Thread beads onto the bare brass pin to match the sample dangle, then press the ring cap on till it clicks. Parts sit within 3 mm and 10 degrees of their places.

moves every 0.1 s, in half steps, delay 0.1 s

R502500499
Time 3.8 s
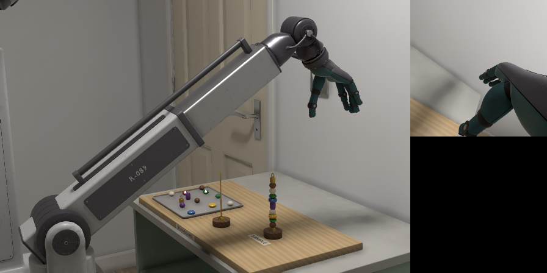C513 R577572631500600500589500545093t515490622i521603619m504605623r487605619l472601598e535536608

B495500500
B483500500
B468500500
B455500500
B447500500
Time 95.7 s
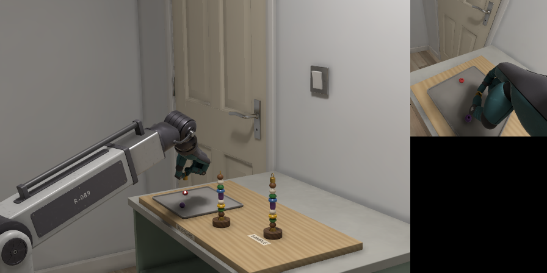C513 R484624677473594521561500579000t518536605i519558604m507533578r491530571l483531563e467584624

R551442423r500500498
R552450418500500500500t499502498m500500499r500500497
R555460414m500500498r500500496l500500499
R556468413m500500497
R557482415500502500500
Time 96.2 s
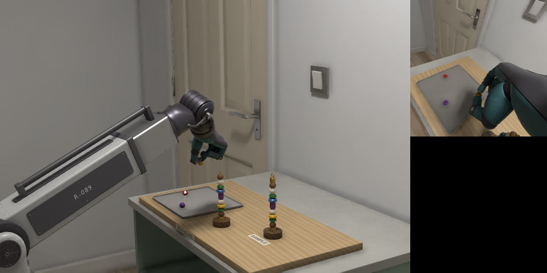C513 R497611656473594521561500579000t518536605i519558604m507533577r492530570l483531561e478574607

R552492420r500500497
R540502440
R527506460
R514506482
Rt500501498m500500501r500500499l501500502
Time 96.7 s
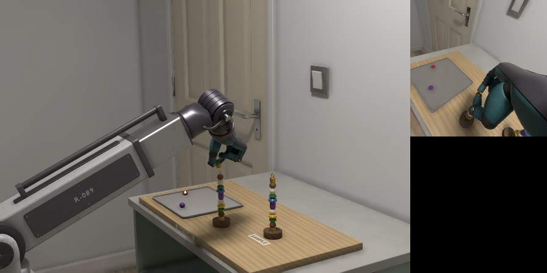C513 R507610640473594522562499578000t518536605i519558604m507533575r492530568l483531561e485574595

R502502499m500500502r500499500
Rr500500501
R502500499l500500502
hold
hold
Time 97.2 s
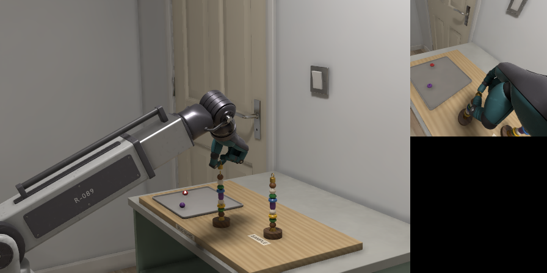C513 R507610640473594521562500578000t518535604i519558604m507533577r492530570l483531562e485574596

R501504502
R501506502
hold
R502502499
R502504499
hold
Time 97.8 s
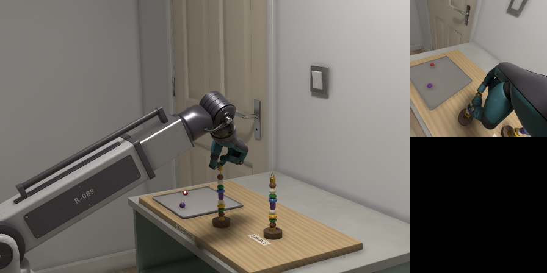C513 R507611640473594521562500578000t518535604i519558604m507533577r492530570l482531562e485575596

R502502499
R502502499
R502504499
R503504501
R503506501
